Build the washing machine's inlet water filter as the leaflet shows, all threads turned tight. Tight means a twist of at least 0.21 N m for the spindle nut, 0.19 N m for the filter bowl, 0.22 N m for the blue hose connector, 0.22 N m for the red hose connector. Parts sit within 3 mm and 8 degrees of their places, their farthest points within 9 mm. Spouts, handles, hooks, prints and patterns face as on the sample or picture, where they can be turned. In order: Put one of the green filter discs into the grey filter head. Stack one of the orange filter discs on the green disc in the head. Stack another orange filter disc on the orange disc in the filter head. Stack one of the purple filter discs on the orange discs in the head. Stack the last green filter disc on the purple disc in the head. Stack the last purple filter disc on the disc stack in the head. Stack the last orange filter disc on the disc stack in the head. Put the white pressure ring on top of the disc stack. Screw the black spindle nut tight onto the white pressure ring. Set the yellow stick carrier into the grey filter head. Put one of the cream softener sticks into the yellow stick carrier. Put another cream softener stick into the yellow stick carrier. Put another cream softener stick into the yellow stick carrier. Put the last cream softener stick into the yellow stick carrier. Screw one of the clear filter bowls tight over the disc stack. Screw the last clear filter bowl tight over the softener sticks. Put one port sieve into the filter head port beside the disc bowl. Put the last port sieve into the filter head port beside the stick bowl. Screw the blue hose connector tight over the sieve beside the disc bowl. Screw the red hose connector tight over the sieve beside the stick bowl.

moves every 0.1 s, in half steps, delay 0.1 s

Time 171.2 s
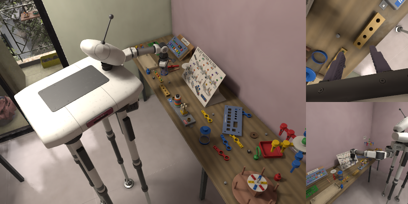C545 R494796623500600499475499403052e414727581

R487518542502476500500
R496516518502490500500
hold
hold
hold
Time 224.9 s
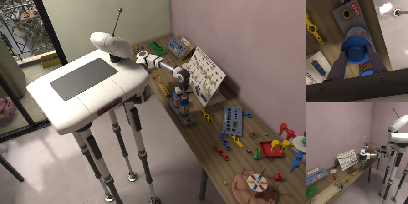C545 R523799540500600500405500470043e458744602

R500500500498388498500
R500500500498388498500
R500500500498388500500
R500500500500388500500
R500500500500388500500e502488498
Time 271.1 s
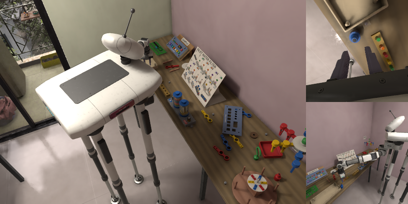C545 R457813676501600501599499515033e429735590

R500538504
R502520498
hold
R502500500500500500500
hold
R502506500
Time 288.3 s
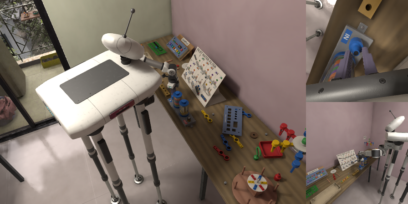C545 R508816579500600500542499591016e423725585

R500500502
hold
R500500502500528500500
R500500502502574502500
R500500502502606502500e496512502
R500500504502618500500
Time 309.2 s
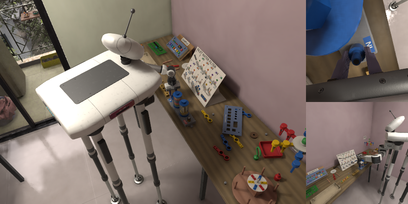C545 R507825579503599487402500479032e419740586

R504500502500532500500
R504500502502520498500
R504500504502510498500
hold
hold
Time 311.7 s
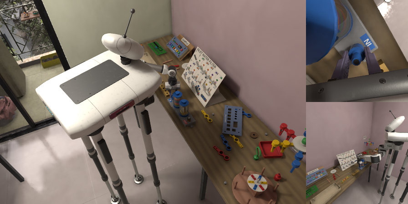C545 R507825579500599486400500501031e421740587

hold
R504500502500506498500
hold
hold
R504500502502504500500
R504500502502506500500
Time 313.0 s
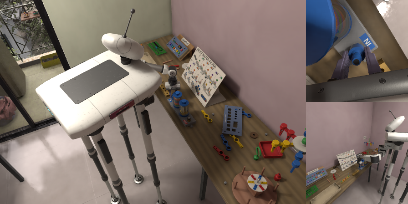C545 R507825579499599486400500504031e421740587

R504498502502504498500
hold
R504498502500506498500
hold
hold
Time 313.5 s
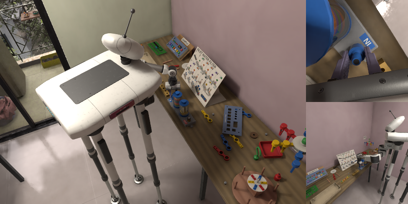C545 R507825579499599486400500506031e421740587

R504498502502504498500
hold
hold
R504498502500506500500
hold
hold
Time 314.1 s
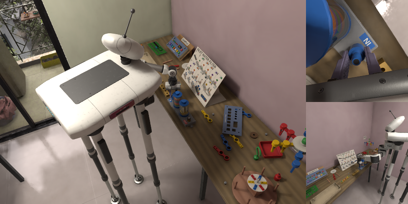C545 R507825579499599486400500507032e422740587

R504500502502504498500
hold
R504500502500506498500
hold
hold
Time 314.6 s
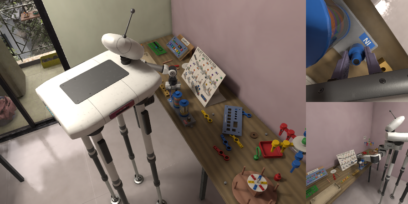C545 R507825579499599486400500509032e422740587

R504498502502504498500
hold
hold
R504498502500506498500
hold
hold
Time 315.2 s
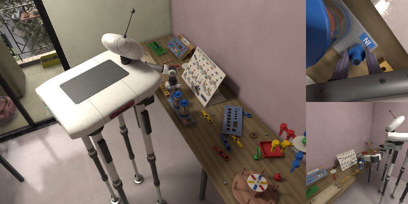C545 R507825579499599486401500510032e422740587

hold
hold
R504498502502506498500
hold
hold
R504498502500504500500
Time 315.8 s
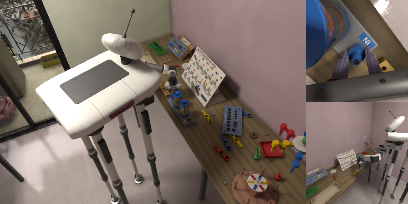C545 R507825579499599487401500512032e422740587

hold
R504498502500506498500
hold
hold
hold
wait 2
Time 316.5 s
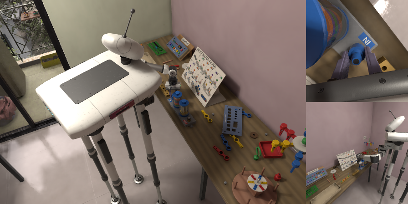C545 R507825579498599486401500514032e422740587

R504498502502504498500
hold
R504498502500506500500
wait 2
R504500502502504498500
hold
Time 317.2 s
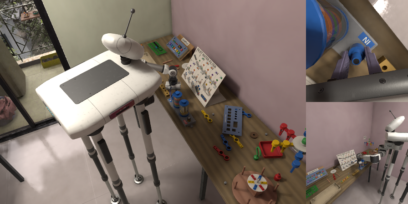C545 R507825579498599486401500515032e422740588

hold
R504500500500504498500
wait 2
R504500502500504498500
R504500502500506498500
hold
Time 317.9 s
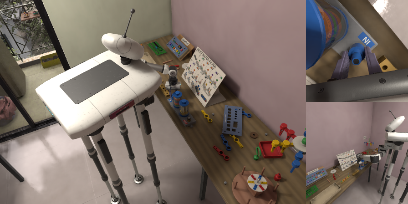C545 R507825580498599486401500517032e422740588

hold
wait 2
R504498500502504500500
hold
R504498500500506498500
hold
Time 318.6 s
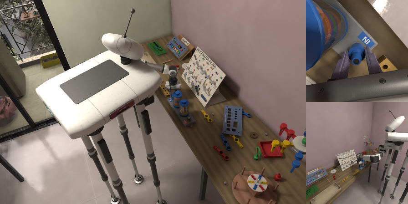C545 R507825580497599487402500518032e423740588

hold
hold
R504500500500504500500
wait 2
R504500502500504498500
hold
R504500500502506498500
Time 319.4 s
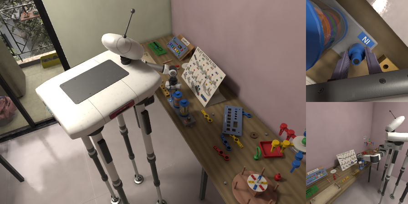C545 R507825580497599486402500520032e423740588

hold
hold
R504498500500504500500
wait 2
R504500500500504498500
hold
R504500500500506498500
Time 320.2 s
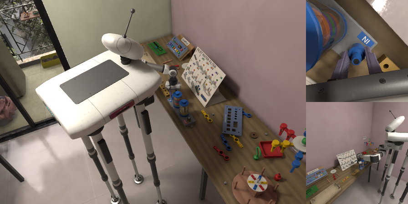C545 R507825580497599487402500522032e423740588

hold
hold
R504498500500504500500
hold
hold
R504500500500504498500
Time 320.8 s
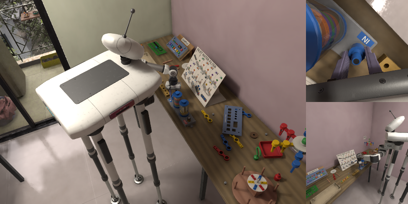C545 R507825580497599487403500523032e423740588

hold
hold
R504498500500504498513
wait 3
R502500500500502500500
hold
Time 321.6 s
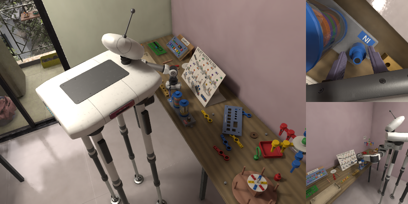C545 R508824580497599487403501525045e423740588

R500498500
R498478500
R498454500
R500430500
R502412498
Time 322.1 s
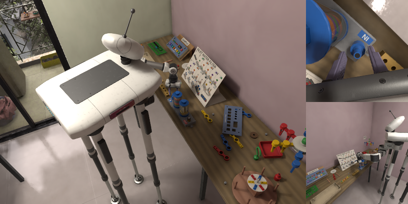C545 R508818580497599487403500525045e422737587

R504396498500498500500
R512392492498492500500
R543412477492474500500
R577442460486454500503
R603474449484442500500
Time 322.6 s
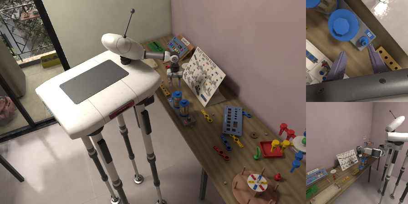C545 R514792576499599483401501512045e423724585

R611496445482438498504
R613504445482436494500
R615506445482434492505
R617506447484434490500
R617508449486436488500e572484504
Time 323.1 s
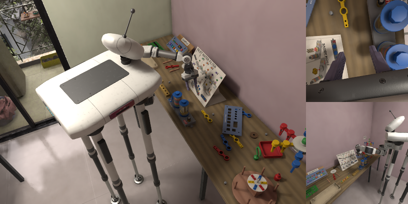C545 R544791561515595472411500454051e445722591

R617506449486436486500e570500506
R615504451488434484503e572506504
R615506451490434482500e578506500
R615506453492436482500e590498492
R613504455494438482500e594504490
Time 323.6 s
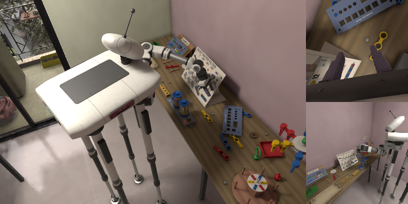C545 R575793548542588479454501411054e466722592

R605504459496442482500e598502481
R575514470496456484500
R544520483498474490500
R518516494
R506506500502498498500
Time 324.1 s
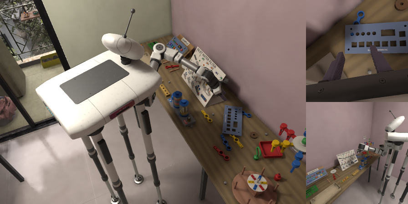C545 R595796540556583495492500400054e488723588

hold
hold
hold
B498498500
B495494499
B491489499
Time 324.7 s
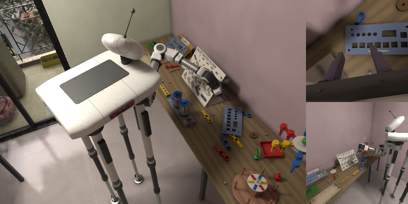C545 R596797540557582496492501400054e489723587

B487485499
B483481498
B480477497
B477473497
R500500498 B474470497
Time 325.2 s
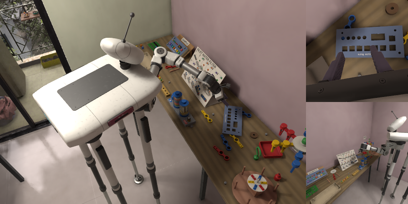C545 R596797527557582496491501400054e489723575

B471467497
B469464497
B467462496
B465460496
B464459496
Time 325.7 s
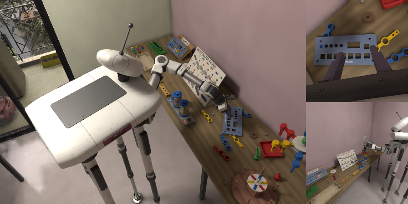C545 R596797500557582495490501400054e490723550

B463457496
B462457495
B462456495
B462457495
B463457496
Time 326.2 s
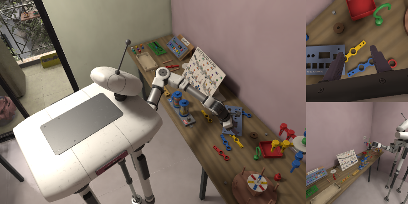C545 R596797466557582494488501401054e491723518

B464459496
B466460496
B467462496
B469465497
B472468497
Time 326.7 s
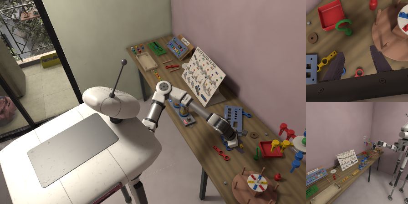C545 R596797433557582493487501401054e491723487

B475471497
B477474497
B480477497
B484481498
B488486499
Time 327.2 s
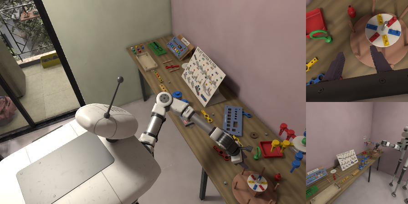C545 R595797410556582493486501401054e491723465

B491490499
B495494499
hold
hold
hold
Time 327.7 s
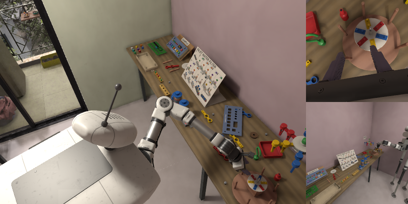C545 R595796403556582492485501401054e491723459

hold
hold
R520494499500488496500
R542488499498474492500
R556484497498464490500
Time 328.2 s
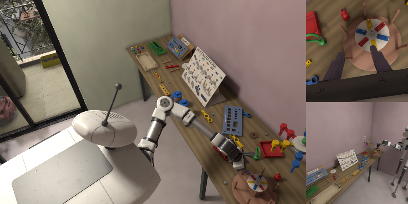C545 R596796404558582494489501401054e492723458

R562482496500460490500
R564488498502462490500
R564498498502466492500
R562510498502474494500
R558520497502482496500e553518465
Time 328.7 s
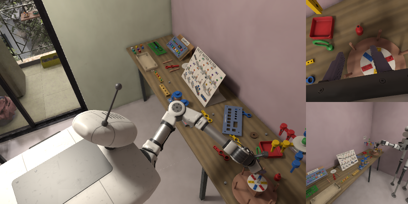C545 R613793403563577515523500403054e508726450

R554526499500486496500e547522467
R552526501500488496500
R546532507
R540534513502496500500
R535534519
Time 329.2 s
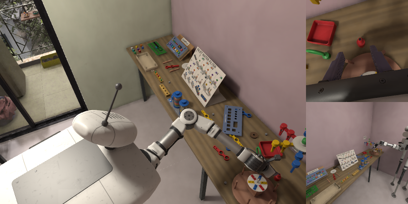C545 R627800403562575523535500406054e521733441

R530532517
R526532517
R522530515
R520528515
R518524512
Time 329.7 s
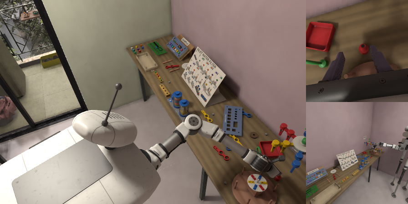C545 R636809408562575524536501407054e525740438

R510514506
R502504502
hold
hold
R504508502498498500500
